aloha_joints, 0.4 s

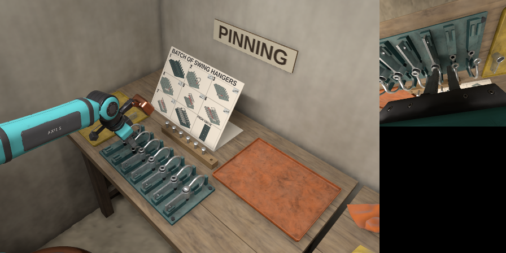R joints -23 -15 121 -6 55 16, 529 181 112, 34 6 -94, -18 98 0, 20. Base. Camera 258 -609 900, 42 62 -66, 83 -56 0
[-0.405, -0.269, 2.110, -0.096, 0.961, 0.271, 0.19, 0.000, 0.000, 0.000]

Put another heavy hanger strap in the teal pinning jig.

[-0.546, -0.045, 1.878, -0.054, 1.175, 0.351, 0.19, 0.000, 0.000, 0.000]
